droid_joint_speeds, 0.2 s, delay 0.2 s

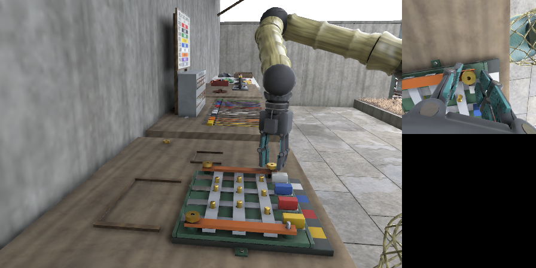R joints 114 40 57 124 96 67 -153, 594 -114 75, 0 -1 -100, -76 65 0, 38. Torso joints 646. Base. Camera 907 664 373, -13 -96 -26, -99 13 1

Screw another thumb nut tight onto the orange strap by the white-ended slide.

[0.00, 0.01, 0.00, 0.00, 0.00, 0.00, -0.04, 0.66, 0.000, 0.000, 0.000, 0.00]
